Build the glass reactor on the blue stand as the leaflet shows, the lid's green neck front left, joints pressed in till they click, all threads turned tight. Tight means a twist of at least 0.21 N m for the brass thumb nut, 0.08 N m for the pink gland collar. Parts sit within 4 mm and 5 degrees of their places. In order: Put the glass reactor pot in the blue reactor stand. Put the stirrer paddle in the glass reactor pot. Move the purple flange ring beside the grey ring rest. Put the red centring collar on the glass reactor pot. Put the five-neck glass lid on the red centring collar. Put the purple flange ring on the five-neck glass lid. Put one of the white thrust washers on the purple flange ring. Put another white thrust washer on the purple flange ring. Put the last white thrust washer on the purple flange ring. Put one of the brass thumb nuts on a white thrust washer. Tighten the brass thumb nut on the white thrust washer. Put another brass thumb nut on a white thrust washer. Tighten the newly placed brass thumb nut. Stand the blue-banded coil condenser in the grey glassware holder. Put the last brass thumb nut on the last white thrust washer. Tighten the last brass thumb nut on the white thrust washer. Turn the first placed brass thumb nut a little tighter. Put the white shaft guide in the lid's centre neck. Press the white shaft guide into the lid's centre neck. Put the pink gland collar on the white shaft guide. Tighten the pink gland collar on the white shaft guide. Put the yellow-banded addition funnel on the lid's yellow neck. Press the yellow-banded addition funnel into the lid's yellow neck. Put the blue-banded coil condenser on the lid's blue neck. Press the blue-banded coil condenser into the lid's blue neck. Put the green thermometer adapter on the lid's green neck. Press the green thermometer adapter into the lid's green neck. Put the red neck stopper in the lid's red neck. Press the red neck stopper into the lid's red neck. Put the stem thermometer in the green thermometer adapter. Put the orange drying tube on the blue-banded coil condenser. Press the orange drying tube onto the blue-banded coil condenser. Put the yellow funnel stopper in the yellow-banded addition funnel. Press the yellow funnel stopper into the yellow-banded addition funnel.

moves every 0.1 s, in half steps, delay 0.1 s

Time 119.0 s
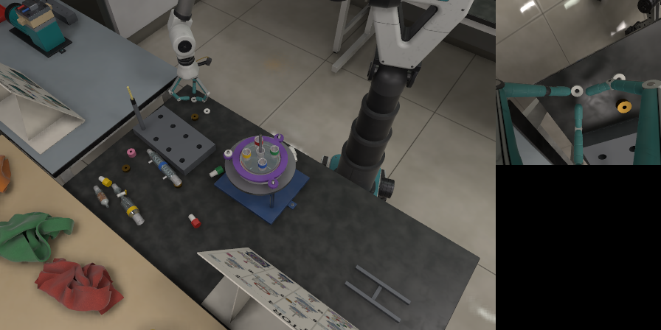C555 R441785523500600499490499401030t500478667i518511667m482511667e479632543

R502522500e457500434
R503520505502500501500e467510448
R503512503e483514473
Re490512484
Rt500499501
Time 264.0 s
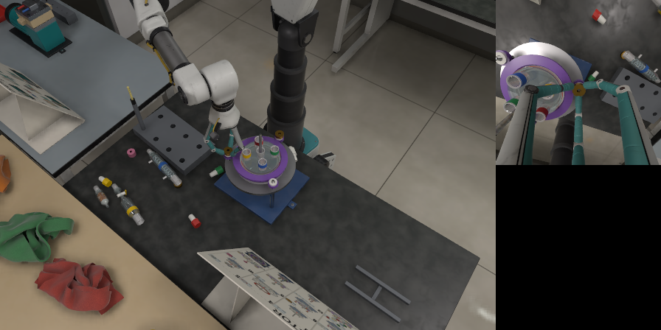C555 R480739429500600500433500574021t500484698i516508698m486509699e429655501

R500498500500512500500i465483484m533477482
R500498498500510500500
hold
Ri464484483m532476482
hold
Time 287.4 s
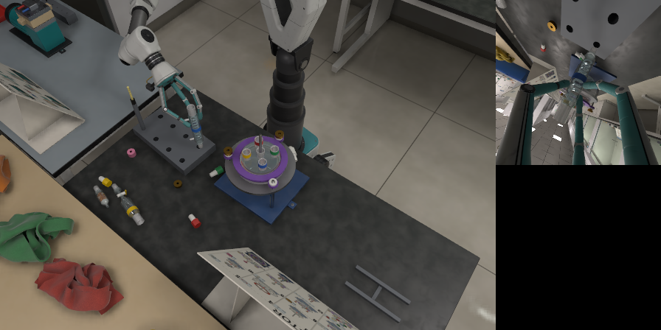C555 R451741462552561441574502567029t500473701i516509699m485511700e410700594

hold
hold
hold
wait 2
R502502500
R502508501
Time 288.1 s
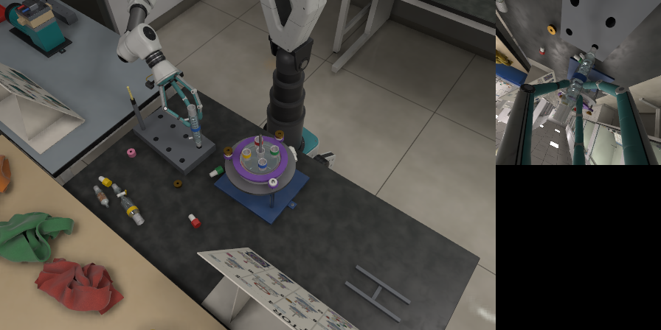C555 R451741462551563442574502567029t500473701i516509699m485511700e410699593

R502514501502500501500
R502518501
R502522500
R502526500500500500500
R502524500
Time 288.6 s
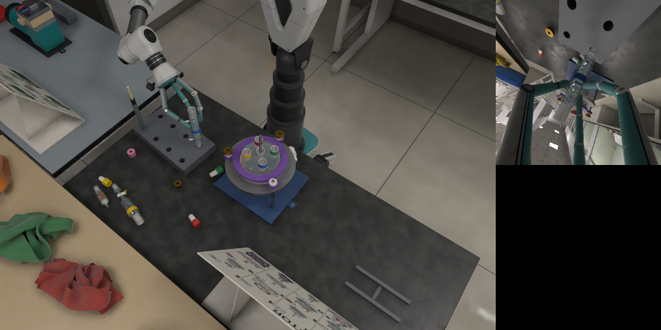C555 R451745463551564442574502567029t500473701i516509699m485511700e410701593

R502520500
hold
hold
R504500499
hold
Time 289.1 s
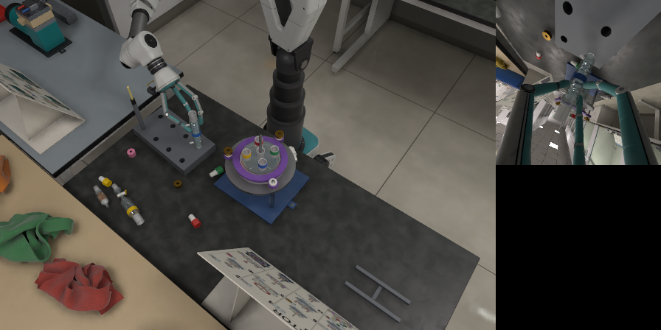C555 R451748463551564442574502567029t500473701i516509699m485511700e411702593

hold
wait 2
Rt500492500i506503500m493504500
hold
Rt500493499i505503500
Rt500493499
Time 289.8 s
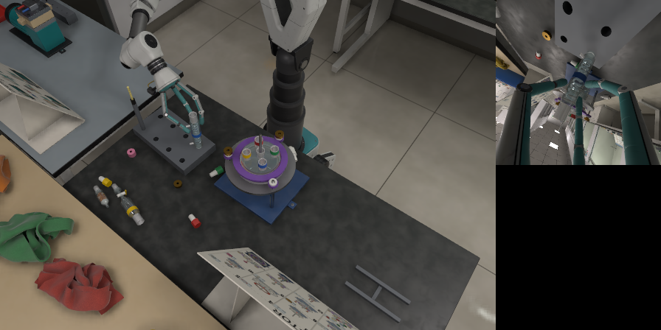C555 R451748462551564442574502567043t500465701i521512699m479514700e411702593

Rt500499499m500499500
Rt500502500m501498500
Rt500504500
hold
Rm500499500
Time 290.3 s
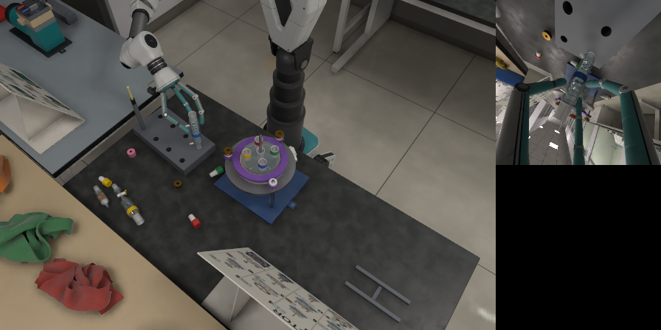C555 R451748462551564442574502567042t500466700i521512699m479513700e411702593

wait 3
R496494507
R487490515
R476482527
R469476534
R471472532
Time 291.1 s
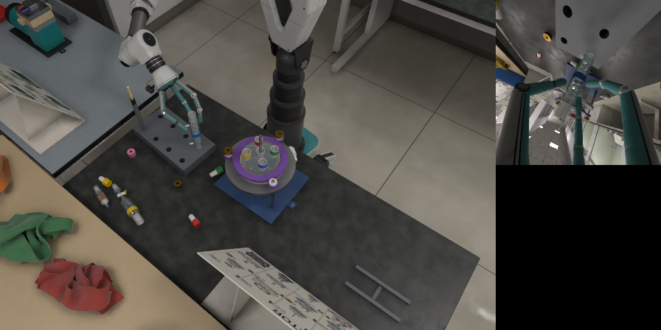C555 R448747465551564442574502567042t500466700i521512699m479512700e411700597

R479470524t500502499
R492466510m500499499
R502466500t500503499
R507472494m500498498
Rt500501500m500497499
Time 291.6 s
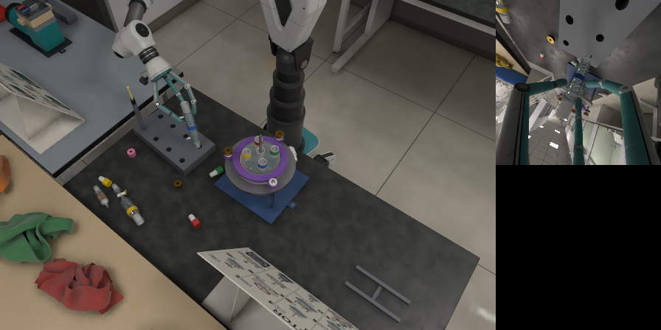C555 R445741468551564442574502567042t500467699i521512699m479513699e411697599

hold
Rt500498501m500500501
Rm500501501
Rm500502501
hold
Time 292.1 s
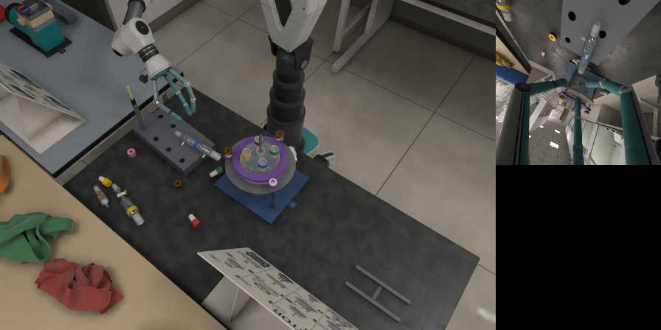C555 R446740468551564442574502567042t500466700i521512699m478512699e411696599

Rt500502499i506504500m494504500
Rt500496500i511507500m489507500
Rt500490500i515509500m485509500
Rt500485500i516509500m485509500
Rt500483500i516509500m485509500
Rt500483500i515509500m485509500
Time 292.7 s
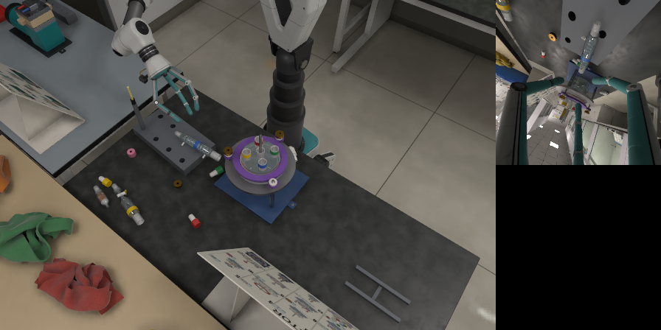C555 R446740468551564442574502567077t500455700i539523700m461522700e411696598

Rt500483500i515509500m485509500
Rt500483500i515509500m484509500
Rt500483500i515509500m484509500
Rt500483500i515509500m485509500
Rt500485500i515508500m485509500
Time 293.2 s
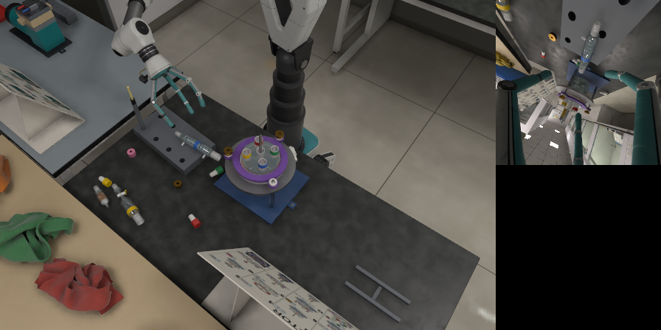C555 R446740468551564442574502567134t500426700i563537700m436537700e411696598

Rt500485500i515508500m486508500
Rt500486500i512507500m488507500
Ri508504500m493504500
Ri503502500
R502496500500500502500t500503500i497498500m502498500
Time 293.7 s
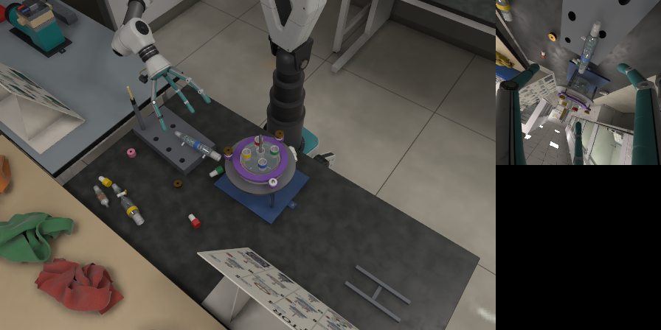C555 R446740468551564442574502567175t500404700i583548700m417548700e411696598

R501486498498496507500t500509500i492495500m508495500
R503470495496488516500t500511500i490495500m510494500
R502444485491474531500t500511500i491495500m509495500
R502424475486460545500t500511500i491495500m509495500
R501418454483446556500t500511500i491495500m509495500
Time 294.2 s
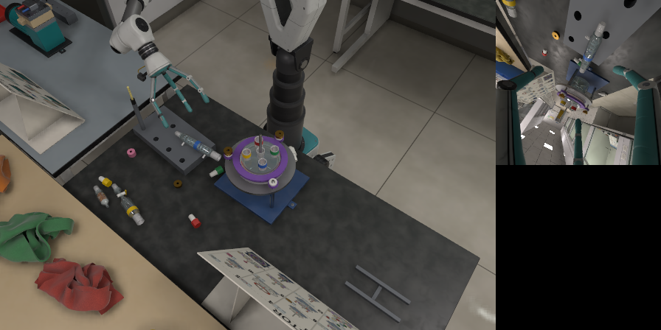C555 R445735467549567444568511573152t500418700i571541700m429541700e408694594

R501426438480436563500t500510499i491495499m509495499
R504446417479428567500t500511500i491495500m509495500
R505468402477420567500t500511500i490494500m510495500
R507484393478412569500t500512500i490494500m510494500
R506496391478406569500t500511500i490494500m510494500
